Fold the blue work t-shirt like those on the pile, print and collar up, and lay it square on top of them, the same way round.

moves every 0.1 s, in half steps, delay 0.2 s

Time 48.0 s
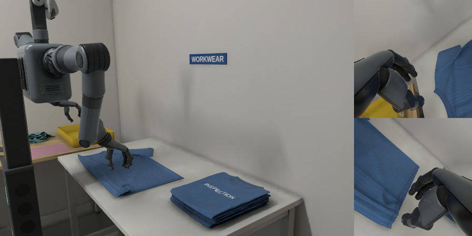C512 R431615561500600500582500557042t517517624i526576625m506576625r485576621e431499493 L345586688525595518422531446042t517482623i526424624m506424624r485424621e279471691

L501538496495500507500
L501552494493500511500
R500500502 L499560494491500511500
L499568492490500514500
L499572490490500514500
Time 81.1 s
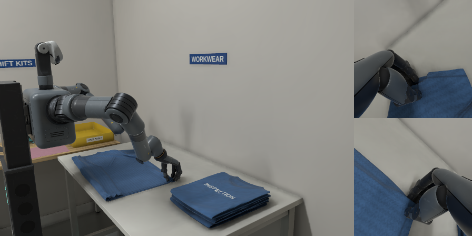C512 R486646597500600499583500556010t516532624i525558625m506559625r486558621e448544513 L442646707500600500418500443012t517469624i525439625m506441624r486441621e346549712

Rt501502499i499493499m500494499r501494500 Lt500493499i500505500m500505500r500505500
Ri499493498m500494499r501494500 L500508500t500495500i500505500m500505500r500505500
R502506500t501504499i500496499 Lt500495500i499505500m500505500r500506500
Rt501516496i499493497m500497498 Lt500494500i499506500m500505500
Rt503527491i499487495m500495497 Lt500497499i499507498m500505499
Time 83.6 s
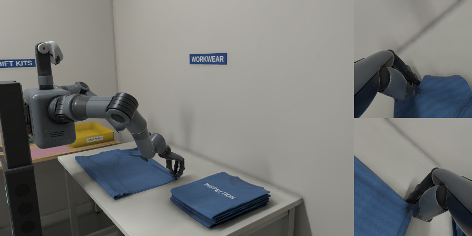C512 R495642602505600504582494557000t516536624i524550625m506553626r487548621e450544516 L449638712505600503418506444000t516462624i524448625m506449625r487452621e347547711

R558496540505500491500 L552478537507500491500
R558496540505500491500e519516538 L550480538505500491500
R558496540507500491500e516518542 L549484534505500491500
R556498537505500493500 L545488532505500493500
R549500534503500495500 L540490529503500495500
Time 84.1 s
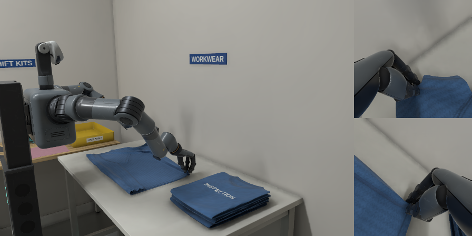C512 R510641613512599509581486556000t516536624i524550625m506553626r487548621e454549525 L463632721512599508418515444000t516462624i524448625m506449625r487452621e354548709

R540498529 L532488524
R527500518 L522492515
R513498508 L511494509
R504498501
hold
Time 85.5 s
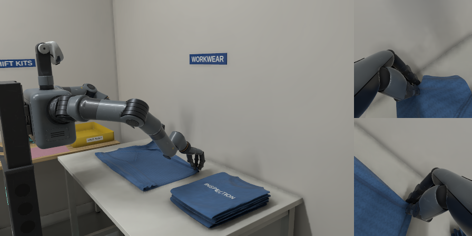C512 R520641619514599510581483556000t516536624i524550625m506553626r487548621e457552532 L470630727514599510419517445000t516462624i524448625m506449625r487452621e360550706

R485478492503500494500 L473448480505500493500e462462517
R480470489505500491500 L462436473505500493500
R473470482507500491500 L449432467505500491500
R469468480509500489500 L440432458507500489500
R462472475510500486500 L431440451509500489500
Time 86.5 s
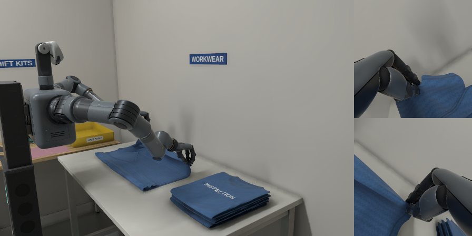C512 R507629610532592521576462553000t516536624i524550625m506553626r487548621e448551512 L444605708532592522424539447000t516462624i524448625m506448625r487452621e328537714

R471520482510498486500 L426562448510500486500e476544503
R478524487510498484500 L431580451510500486500e488558504
R482530488510500484500 L435590455510500486500e502566502
R484530490512500484500 L438592458510500486500e508570499
R487528494510498486500 L446586463510500486500e514566498
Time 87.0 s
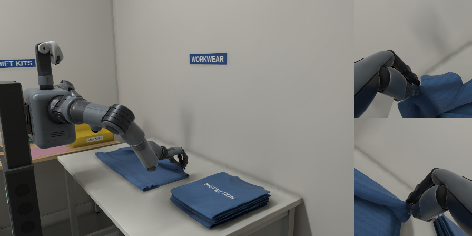C512 R500633605545584530569446548000t516536624i524551625m506553626r487548621e445556508 L424618695544584531431554452000t516462624i524448625m506448625r487452621e322549715

R491524495509498489500t505531486 L455572468509500489500
R491520495507500491500 L464558475507500491500
R493516495505500493500 L471546480505500493500
R496510499503500494500 L480530487505500495500
R498506498503500495500 L487518492504500497500
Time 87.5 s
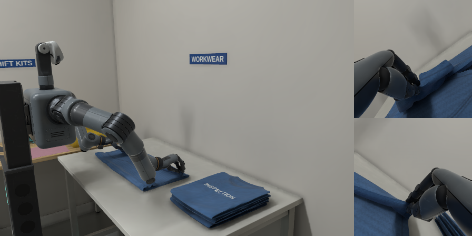C512 R497639604554576536563435543000t516538623i524551625m506551625r487548621e445562509 L412637687553576537438565456000t516461624i524448625m506448625r487452621e325565713

L494508497
hold
L500500500500500500500
hold
hold
hold
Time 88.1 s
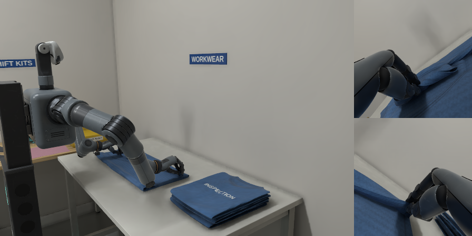C512 R497640604555574538561433542000t516538623i524551625m506551625r487548621e445563510 L410640685555574538439567458000t516461624i524448625m506448625r487452621e325568713

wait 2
R497500496 L493498495
R493500495 L488498489500502500500
R491500495 L486498486
R493500495 L486498486e502502500
R495500497 L490500489
hold
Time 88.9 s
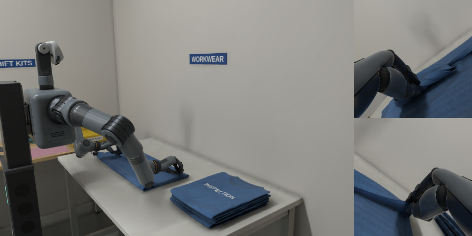C512 R496640603555574538561433542000t516538623i524551625m506551625r487548621e444563509 L407640682555574538439567458000t516461624i524448625m506448625r487452621e324568713

hold
hold
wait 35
Rt505530486i498481491m500491495 L498496498t505468485i498519492m500511495r500499500
R498498498t503517493i499493497m500501498r499508501 L498492498t503482492i499507496m500501498r499492501
R495496497t502493499i501513500m500514500r498524502 L496492499500498500500t501506499i501488500m500484500r498476502
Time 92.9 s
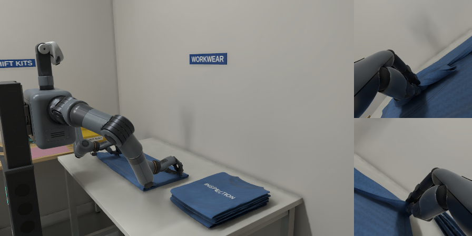C512 R495640603555574538561433542000t516538623i524551625m506551625r487548621e444563509 L407640682555574538439567458000t516461624i524448625m506448625r487452621e324568713

R495494495t501478500i502521500m500525500r498524500 L495494497t501522500i502477500m500479500r498474501
R493494495t501474501i502524500m500523500r498521499 L493494495t501527500i502475499m500475500r498478499
R491494495t500481501i502517500m500516500 L493494493m500485499r499489498
R491494495t500493500i501509499m500506500r499507499 L491494493t500508499i501493499m500493499r499495499
R491494493 L491496493
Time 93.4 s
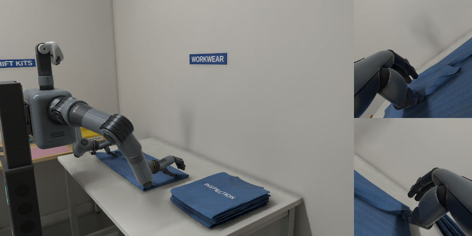C512 R494639601555574538561433542043t517516624i526575625m506577625r485576622e443562507 L406638681555574538439567458044t517483624i526423625m506423625r485424622e323568713

R489496493 L489496491
R487496492 L486496490
R484496488 L484496490
R482496486 L482496488
R478496485 L478496485e496500501
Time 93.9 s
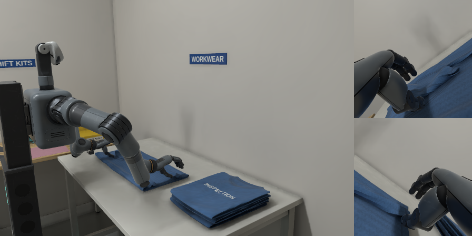C512 R491638599555574538561433542047t517515623i526578624m506579625r485579621e442560505 L402637679555574538439567458047t517485623i526421624m506421624r485422621e322568713

R475496483 L475496483
R473494482498500502500 L475492481498500500500e481506497
R473490482497500505500 L473490480497500505500e467506496
R471484482495500507500 L471484482495502507500
R473478484493500511500 L473476482493502509500
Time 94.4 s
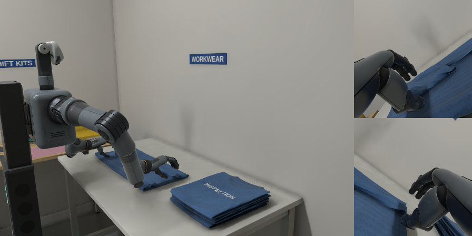C512 R484636595554575537562434543047t517515623i526578624m506579625r485579621e440556502 L396635674554576537438566457047t517485623i526421624m506421624r485422621e317569712

R480468485490500516500 L478468485490500514500
R484462486488500518500 L484464486488500518500
R489472491 L491474491
L495490497
hold
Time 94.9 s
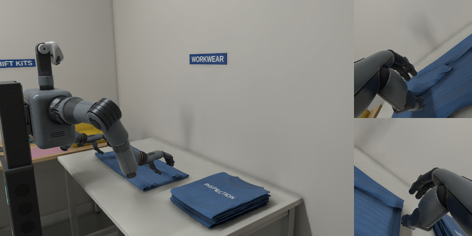C512 R478629591545584531569445548047t517515623i526578624m506579625r485579621e435545497 L390628670545584531431555453047t517485623i526421624m506421624r485422621e311562713

hold
hold
hold
R500496500 L500494500
R500486500e503482504 L500484500e502482500
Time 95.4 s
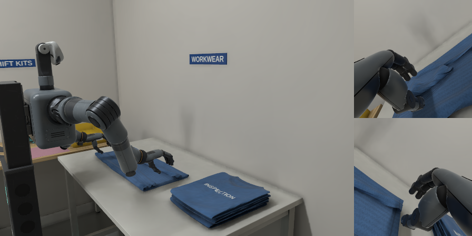C512 R478629591545584531569445548047t517515623i526578624m506579625r485579621e435545497 L390628670545584531431555453047t517485623i526421624m506421624r485422621e310562713

R500470500e505464503 L500470500e504466501
R500456500e500454502 L500456500e502456500
R500450500e495452497 L500450500e496454501
R500450500e495454497 L498452500e496456501
R500462500e498462498 L498462500e498462500
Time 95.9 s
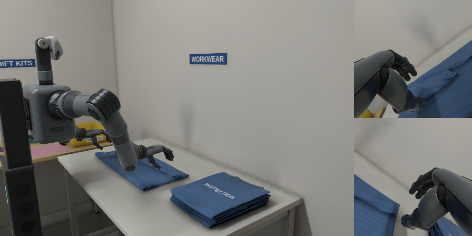C512 R478620591545584531569445548047t517515623i526578624m506579625r485579621e435536497 L390619670545584531431555453047t517485623i526421624m506421624r485422621e310553713

R500468500e500468500 L500468500e498468500
R500468500e500466500 L502466500e500466500
R500466500e500466500 L500466500e500466500
R500468500e500468500 L500468500e500468500
R500466500e500466500 L500468500e500468500
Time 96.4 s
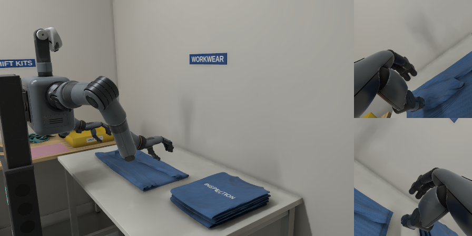C512 R478611591545584531569445548047t517515623i526578624m506579625r485579621e435526497 L390609670545584531431555453047t517485623i526421624m506421624r485422621e310544713

R500468500e502468500 L500470500e502468500
R500478500e505474503 L500478500e506472499
R500492500
hold
hold
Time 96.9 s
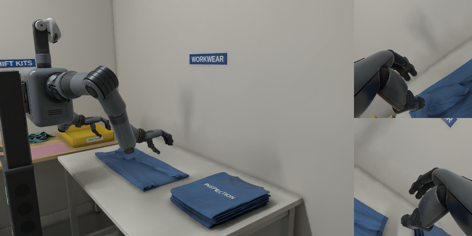C512 R478604591545584531569445548047t517515623i526578624m506579625r485579621e435519498 L390603670545584531431555453047t517485623i526421624m506421624r485422621e311537713

hold
hold
hold
Le479508495
Le464518489
Le460518489
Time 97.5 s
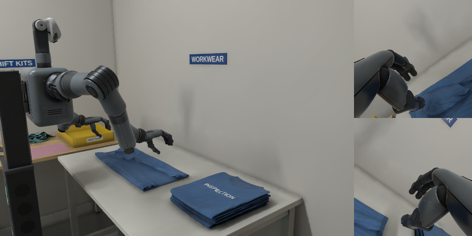C512 R479604591545584531569445548047t517515623i526578624m506579625r485579621e435519498 L390603670545584531431555453047t517485623i526421624m506421624r485422621e309537712

L498500500500500500500e464518487
Le464518487
Le470518486
Re495506495
Re490510489 L500498498
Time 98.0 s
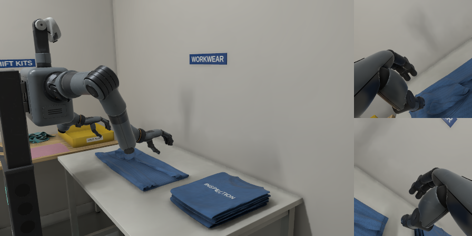C512 R478604591545584531569445548047t517515623i526578624m506579625r485579621e435519498 L390603670545584531431555452047t517485623i526421624m506421624r485422621e300542709

Re488514488
Re488514488
Re488514488
Re488514488
Re486518488
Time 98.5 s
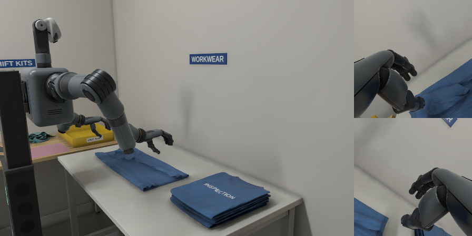C512 R478604591545584531569445548047t517515623i526578624m506579625r485579621e432523495 L390603670545584531431555452047t517485623i526421624m506421624r485422621e299543709

Re484520484
Re484522484
R500500500e482526486
Re480530487
R500502500e475532483
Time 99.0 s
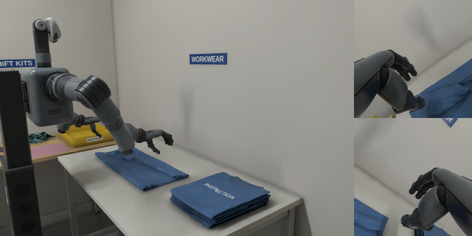C512 R478604591545584531569445548047t517515623i526578624m506579625r485579621e428528491 L390603670545584531431555452047t517485623i526421624m506421624r485422621e299543709

Re471538484
R498500500500500502500e463544481
Re463542483
R500496498498496500500e476520489 L513498504500504502500
R500494498494488501500 L528496510499510504500
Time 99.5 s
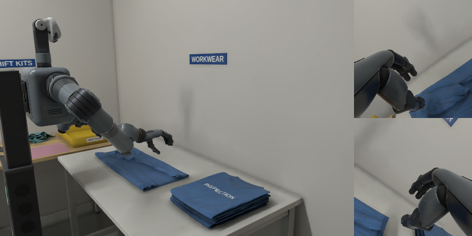C512 R478604591544584531569446548047t517515623i526578624m506579625r485579621e420538487 L390603670545584531431555452047t517485623i526421624m506421624r485422621e299543709

R500492500492484501500 L538494513499512506500
R500492500494484501500 L542492512499512508500
R498490498494482501500 L546492510499514508500
R497490496492480501500 L547492508499514506500
R497490496492478501500 L549492505499514506500
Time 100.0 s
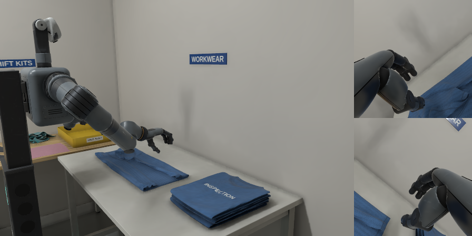C512 R478602590540586532562449560047t517515623i526578624m506579625r485579621e420532486 L400602673543587526423550460047t517485623i526421624m506421624r485422621e302538710

R497488496490478503500 L553490503499516508500
R495490497490478503500 L557490500499516508500
R496490499490476503500 L559490500499516508500
R494490497490476503500 L558490496499518508500
R493488495490476503500 L559490492499520510500
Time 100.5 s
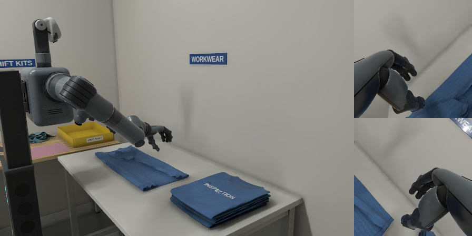C512 R476599590531590532549456576047t517515623i526578624m506579625r485579621e418527485 L414600673539590520415543471047t517485623i526421624m506421624r485422621e310537713

R493490493490476501500 L563490487499518510500e552490509
R491490493490474501500 L564488483499518508500e559490506
R491490495490474503500 L566490479499518508500
R491488495488474504500 L565492477499518510500
R489488493488472504500 L567490474499520510500
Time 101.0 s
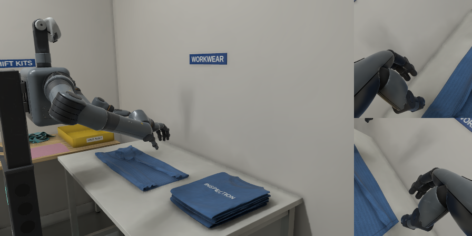C512 R474597588523593529530465589047t517515623i526578624m506579625r485579621e411539482 L431598669533593513407535487047t517485623i526421624m506421624r485422621e324535714

R487490494488472504500 L569488470499520510500
R487490494490474501500e509502505 L570488464497520510500
R487490492488474502500e511498505 L569488458497520510500
R486492490488474504500 L568490454499520508500
R487490492488472504500 L568490452499518508500
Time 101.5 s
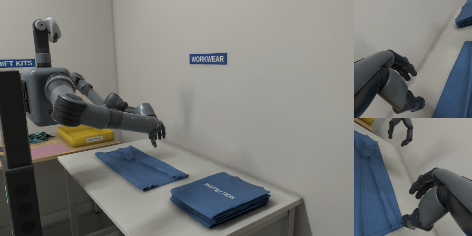C512 R470594586514596524507475597047t517515623i526578624m506579625r485579621e413539483 L449595660525597507403525504047t517485623i526421624m506421624r485422621e343531712

R485492492490474503500 L568490450499518508500
R484492490490474501500 L569490446499520510500
R482492490488474502500 L567490442499518510500
R482492490488474504500 L566488438499518508500
R482494490490476503500 L562492439499518508500e573472445
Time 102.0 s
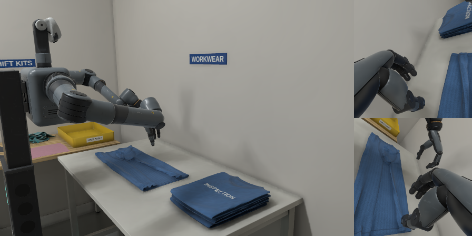C512 R466592583507598517483485597047t517515623i526578624m506579625r485579621e417536484 L467593645516599503403515521047t517485623i526421624m506421624r485422621e365526703

R482494490490476503500 L562492439499516508500e570470438
R482494490490478501500 L562490437499516508500e565470430
R482494490490478501500 L560492435499516508500e560478425
R481494491492478503500 L558490435499516506500
R483494492492480503500 L554490438499514506500
